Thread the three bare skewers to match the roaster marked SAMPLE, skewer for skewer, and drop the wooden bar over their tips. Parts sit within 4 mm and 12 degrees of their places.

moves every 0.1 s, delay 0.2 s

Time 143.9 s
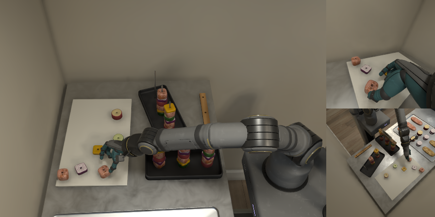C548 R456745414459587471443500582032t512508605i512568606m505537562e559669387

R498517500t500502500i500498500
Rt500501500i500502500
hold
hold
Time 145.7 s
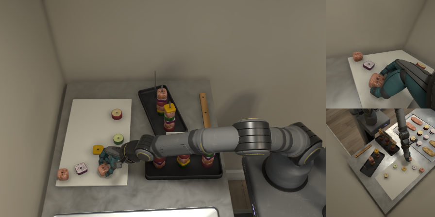C548 R454750414459587471442500582018t513518604i513559605m505537559e556673388

R524466553500498500500
R526469558500496500500
R527471560500494500500t502514497m500500498
R528472561500493500500
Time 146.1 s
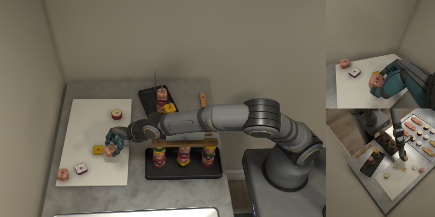C548 R460739427459586471442500581017t513518604i513559605m505537556e561664396

R528472561500492500500
R528473561500491500500m500501498
R528474561500491500500
R528476562500491500500
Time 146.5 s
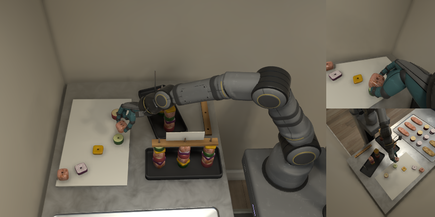C548 R469730446462587468436500577017t513518604i513559605m505537555e569656414

R528477563500491500500
R528478563500490500500
R529479563500490500500
R529481563500491500500e500508525
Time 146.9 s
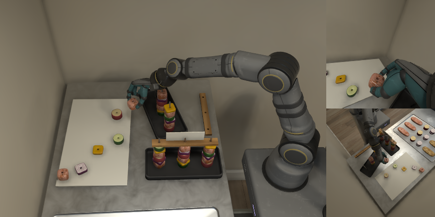C548 R478723465465587464429500570018t513518604i513559605m505538553e576654425

R529482563500492500500
R528484561500493500500
R527488558500493500500
R523494550
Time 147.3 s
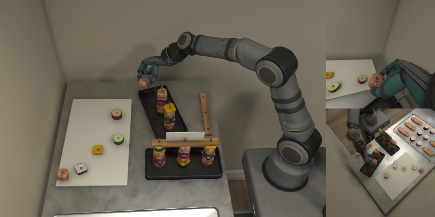C548 R487717485469587461422500563018t513518604i513559605m505538553e577656433

R518500539
R511502524
hold
hold
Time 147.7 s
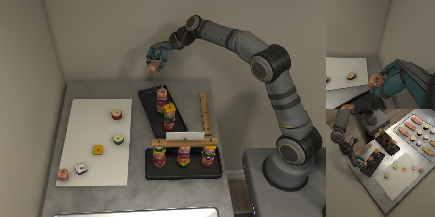C548 R494715500471587459419500559018t513518604i513559605m505538553e575661442

hold
hold
R500500500
hold
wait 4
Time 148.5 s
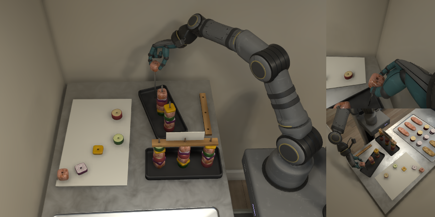C548 R495715502471587460419500559018t513518604i513559605m505538553e575662444

R499499499
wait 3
R500500500
R500502500
R500504500
R500506500
R499506499
R499506499t503514497
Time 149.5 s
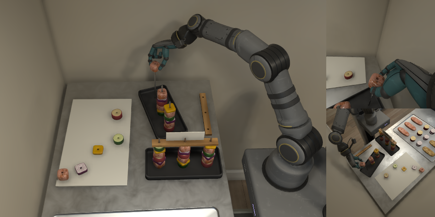C548 R495716502471587460419500559018t513518604i513559605m505538553e575662444

R499505499
R500505500
R500505500
hold
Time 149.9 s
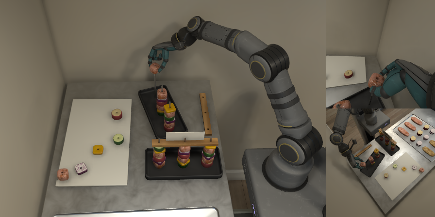C548 R495718502471587460419500559018t515518604i513559605m505538553e575662444

hold
hold
hold
R499509500
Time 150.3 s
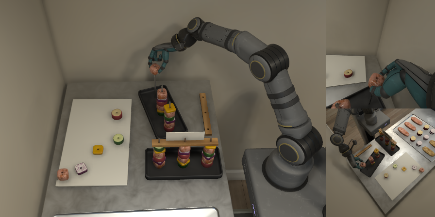C548 R495719502471587460419500559018t515518604i513559605m505538553e575663445

R499520500
R499535500t500513497i501486496
R500546500
R500554500
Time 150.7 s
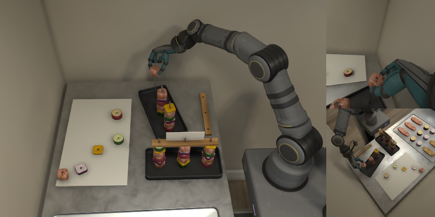C548 R495722502471587459419500559018t515518604i513559605m505538553e575663445

R500558500
R500557500
R500553499
R500543499
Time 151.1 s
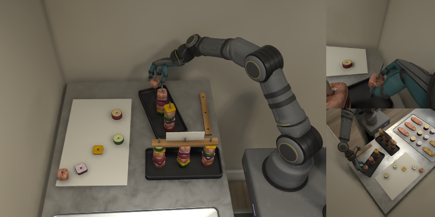C548 R495739502471587459419500559018t514518604i512559605m505538553e573667449

R500532499
R500519500
hold
hold
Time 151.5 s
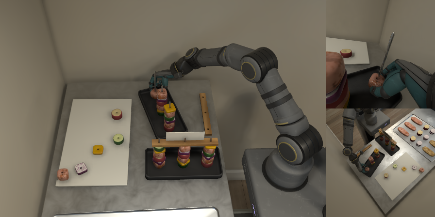C548 R495752502471587459419500559018t514518604i512559605m505538553e572672454

hold
hold
R500500500t500511498i502490498
R500501500t500504499i501497499
Rt500499500i500501500
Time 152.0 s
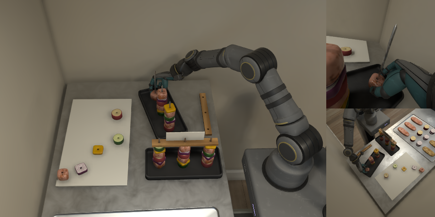C548 R495754502471587460419500559018t514518604i512559605m505538553e572673454

hold
Rt500498500i499501500
R500497499t500498500i500502500
R500486499t500495500i500506500m500500501
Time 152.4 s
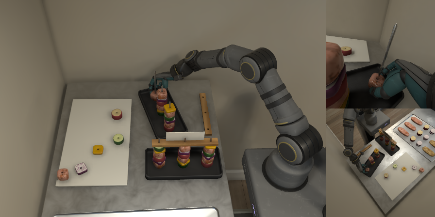C548 R495754502471587460419500559021t514516604i512561605m505538553e572674455

R500471500t500493500i501508500m500499505
R500453500500501500500t499495500m500498506
R501439500500502500500m500499506
R503430500500504500500i500501500m500500505
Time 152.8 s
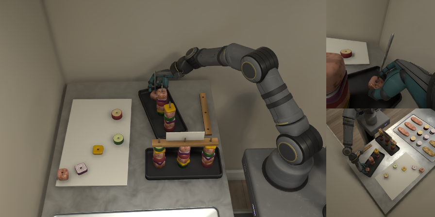C548 R495749502471587460419500559029t514510604i513568605m505537556e572672453

R505428498500505500500
R502436490500506500500
R494450479500507500500
R478473467500507500500
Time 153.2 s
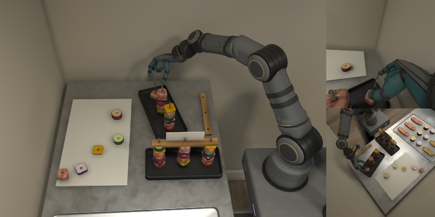C548 R496728502469587461422500562032t513509604i513569605m505536562e575664447

R462495459500507500500
R450509454500507500500
R446516451500508500500
R445518449500508500500
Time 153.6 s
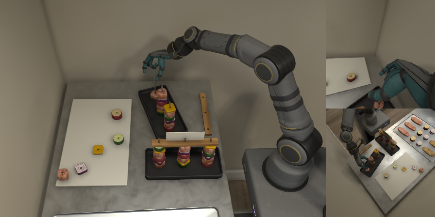C548 R489720492466587463427500568032t513509604i513569605m505537562e576658438

R447519447500508500500
R449519445500508500500
R451518443500508501500
R454519440500508501500
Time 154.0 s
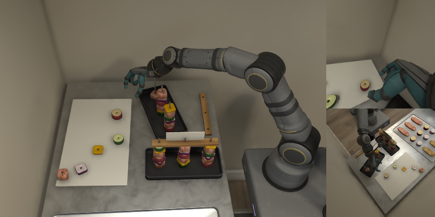C548 R472725476463587466433501574032t513509604i513569605m505537562e569660432

R457519438500508501500
R460519436501508500500
R463519435501508500500
R466519433501507500500
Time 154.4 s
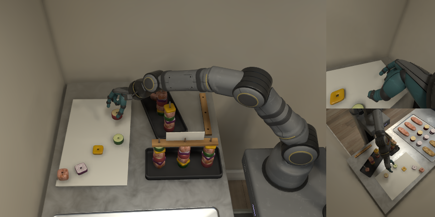C548 R457732458460587469440501580032t513509604i513569605m505537562e560663421

R468519432500507501500
R471520433500506501500
R474520435500505501500
R479519444500504500500
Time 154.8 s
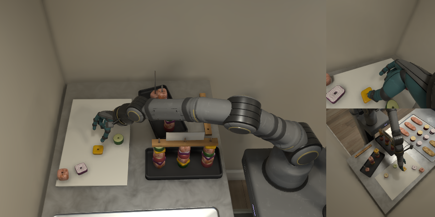C548 R447738437458587473446501584032t513509604i513569605m505537562e552671404

R484516455
R490511471
hold
hold
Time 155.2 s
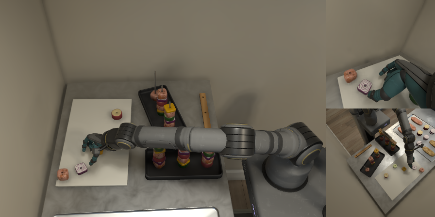C548 R440744420457587475450501586032t513509604i513569605m505537562e548682391

hold
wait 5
R501499502
hold
hold
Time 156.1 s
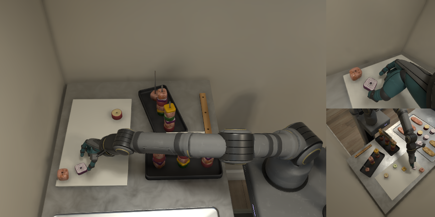C548 R439745417457587475450500586032t513509604i513569605m505537562e548684389

hold
hold
R494505501t500501500i500499500
R488511501500501501500
R485519501
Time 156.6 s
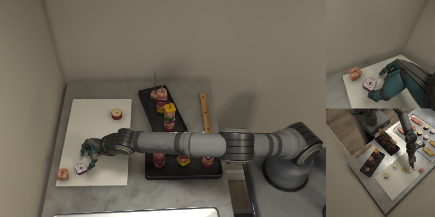C548 R439745417457587475450500586032t513509604i513569605m505537562e548684389

R486524501
R490524500
R494520501
R497513501
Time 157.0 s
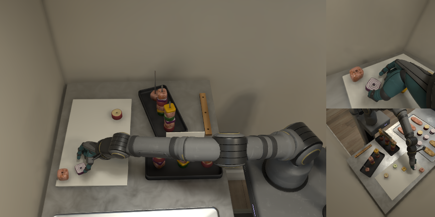C548 R435750418456586475450500587031t513510604i513569605m505537562e545690390

hold
R500502500
hold
R501500500501500500500
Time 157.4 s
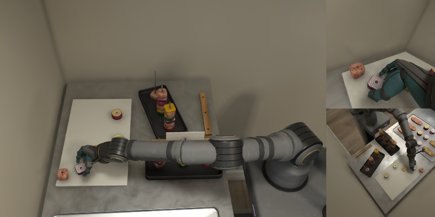C548 R434755418456586475451500587031t513510604i513569605m505537562e543694391

hold
hold
hold
R500500501t500505500i500495500
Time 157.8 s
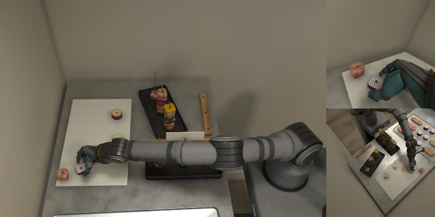C548 R434755418456587476451499587031t513510604i513569605m505537562e543694391

R500501501
Rt500505500i500495500
Rt500504500i500495500
Rt500504500i500495500
Rt499504500i500495500
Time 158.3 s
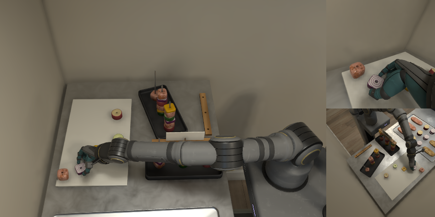C548 R434755418456587476451499587024t513514604i513564605m505537562e543694391

Rt499502500i500497500
R500498501t500507499i501493499m500500499
R501488502t501512497i502488497m500500497
R504476506t501514497i502487496
R514468520500499500500t501515497i502485496m500500497
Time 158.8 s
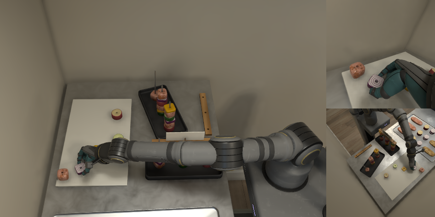C548 R434755418456587476451499587021t513516605i513561606m505537562e543694391

R525466534500498500500t501513498i501488498m500500497
R534467547500497500500t500508499i500492499
R538469552500496500500i500493499m500500497
R540470554500496499500t500509499i500491498
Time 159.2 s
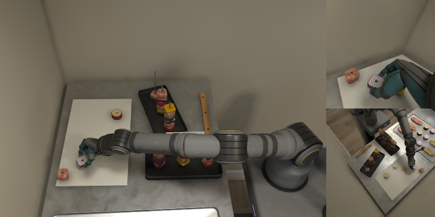C548 R437747422456586476450499587019t513517604i514560605m506537558e546686392

R541471555500496499500t501510498i501489498m500500498
R541471555500496499500t501512498i501488497m500500498
R541472556500495500500t501514497i502487497e531466542
R541472556499495500500t501515497i502485497m500501498
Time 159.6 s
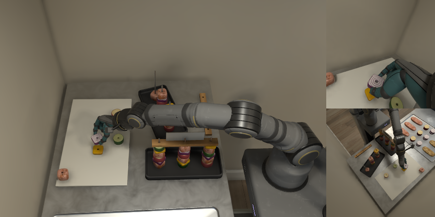C548 R449738439457586474447499585020t513516605i512560605m506537555e553670403

R541473557499495500500
R542473557500495500500t501510498i501490498
R542474557500495499500t501507499i501493499
R542475557500496500500m500500501
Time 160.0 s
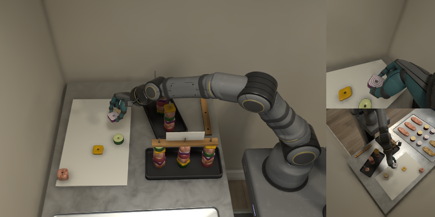C548 R462729456458586471443499582020t513517605i512560606m506537553e563660416

R542476558500496500500t500507499
R542478558m500500502
R542479558
R542483557
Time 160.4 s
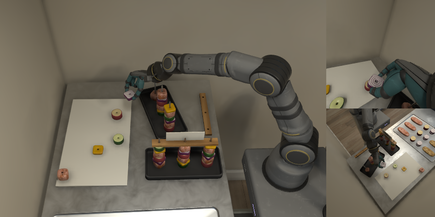C548 R475721474460586469439499579020t513516605i513560606m506538553e572656426

R540487555
R534496546
R526503535
R516506521
